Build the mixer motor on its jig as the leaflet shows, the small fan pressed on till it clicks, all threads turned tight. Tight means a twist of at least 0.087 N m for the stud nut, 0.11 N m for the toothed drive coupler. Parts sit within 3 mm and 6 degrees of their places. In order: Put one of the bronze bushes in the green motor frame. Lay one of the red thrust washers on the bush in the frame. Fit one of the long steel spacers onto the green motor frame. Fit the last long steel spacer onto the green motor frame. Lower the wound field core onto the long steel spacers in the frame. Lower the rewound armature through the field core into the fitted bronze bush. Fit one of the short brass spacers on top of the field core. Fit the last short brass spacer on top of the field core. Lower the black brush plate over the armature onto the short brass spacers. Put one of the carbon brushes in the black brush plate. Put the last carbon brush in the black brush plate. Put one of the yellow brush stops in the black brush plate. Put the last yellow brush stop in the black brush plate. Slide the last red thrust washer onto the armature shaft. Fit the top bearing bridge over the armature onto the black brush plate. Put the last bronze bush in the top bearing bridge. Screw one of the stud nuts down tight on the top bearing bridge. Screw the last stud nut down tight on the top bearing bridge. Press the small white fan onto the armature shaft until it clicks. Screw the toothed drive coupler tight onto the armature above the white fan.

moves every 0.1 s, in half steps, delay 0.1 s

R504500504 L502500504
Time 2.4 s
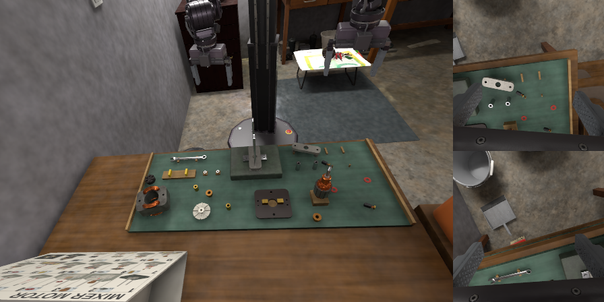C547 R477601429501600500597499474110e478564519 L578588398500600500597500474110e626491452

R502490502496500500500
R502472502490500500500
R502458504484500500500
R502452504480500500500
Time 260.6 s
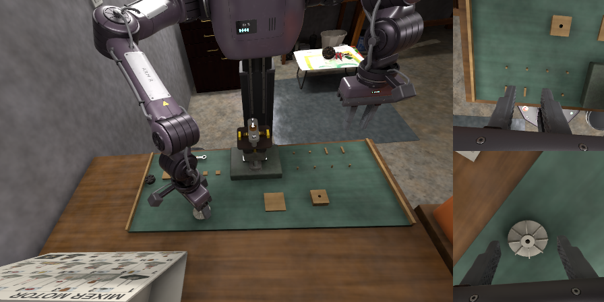C547 R462643330500600501432500573068e432537389 L569599355500600500400500503030e623508403

hold
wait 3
R500498504
hold
hold
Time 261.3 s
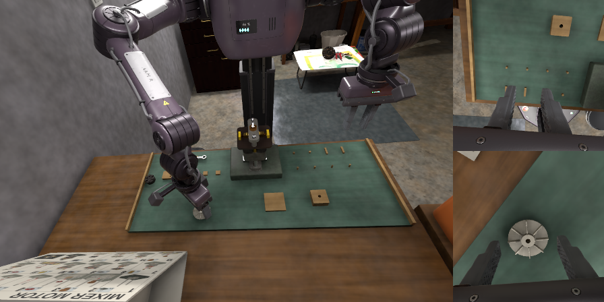C547 R463643330500600500432500573068e432537389 L569599355500600500400500503030e623508403

R500512502
R502524502
R500524502
R500516500
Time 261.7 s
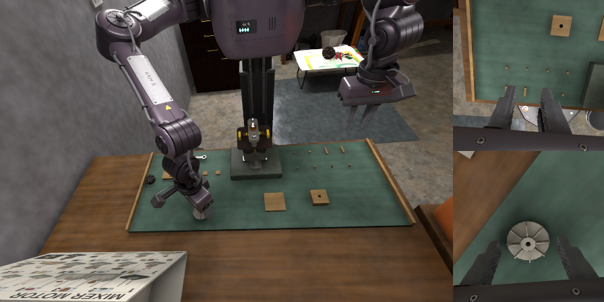C547 R463647330500600500432500573068e433540388 L569599355500600500400500503030e623508403

R498510502
R498502504
hold
R500498502500500500480
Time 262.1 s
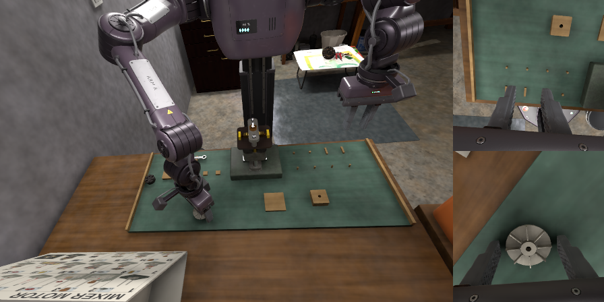C547 R463649330500600500432500573068e433541388 L569599355500600500400500503030e623508403

hold
hold
hold
hold
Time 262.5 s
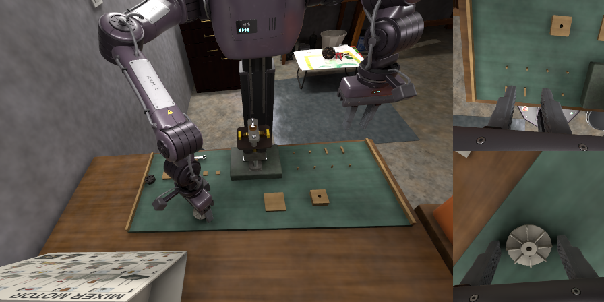C547 R463649330500600500432500573062e434541388 L569599355500600500400500503030e623508403

hold
hold
hold
R504474508500498500493
R512448516500496500500
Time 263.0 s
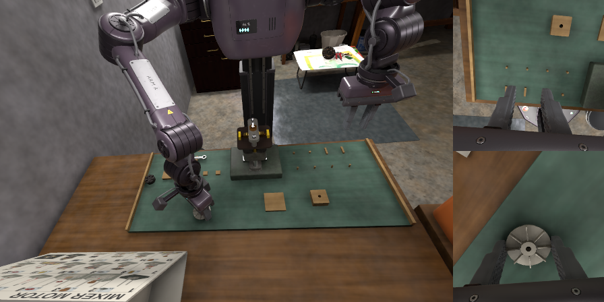C547 R463648330500600500432500573053e434541388 L569599355500600500400500503030e623508403

R526428530500492500500
R541420544500488500500
R545416549500486500500
R545416549502486500500
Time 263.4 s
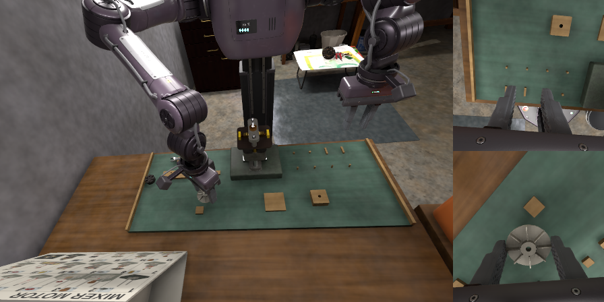C547 R470632337500600499426500568053e429532391 L569599355500600500400500503030e623508403

R547416547502488500500e502450510
R547416547502488500500
R547416549502486500500
R547416549502486500500e516442514
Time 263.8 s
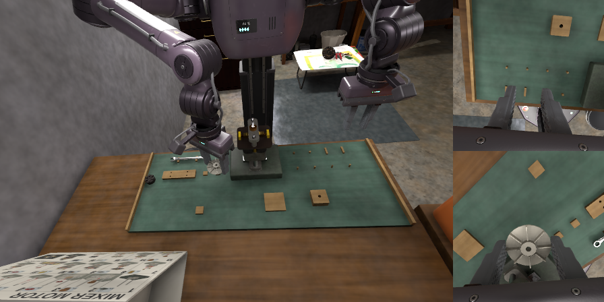C547 R481613347500600500420500560053e428521394 L569599355500600500400500503030e623508403

R547416549502488500500e524432518
R549420549500486500500e528432522
R557438557500484500500e528448516
R563464565502482500500e530470504
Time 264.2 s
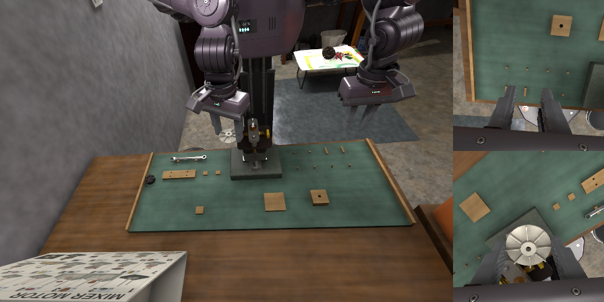C547 R494594359500600499413500549053e434504399 L569599355500600500400500503030e623508403

R563494567502482500500
R559518561500482498500
R541530544500488498500
R520528524500494500500
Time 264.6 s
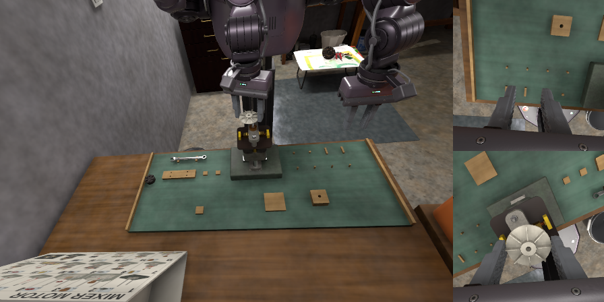C547 R507597371500600500408500538053e440504396 L569599355500600500400500503030e623508403

R506518510
hold
R496498502500500498500
hold
